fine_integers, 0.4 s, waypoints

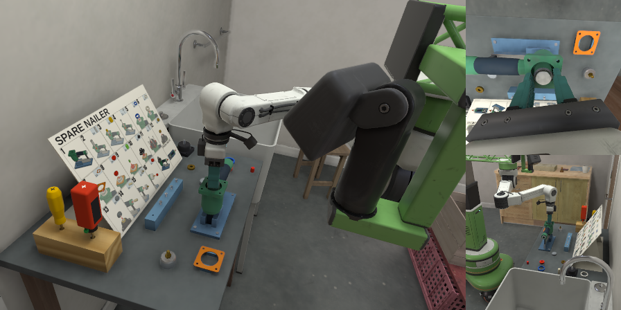R 705 -145 174, -2 0 -100, -26 96 0, 36. Base. Camera 523 485 657, 18 -83 -52, -95 -28 11
70540,-14473,17410,4164,-30912,-2,3576,0,0,0

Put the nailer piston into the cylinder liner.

70533,-14475,18195,4196,-31154,51,1276,36,32,-1
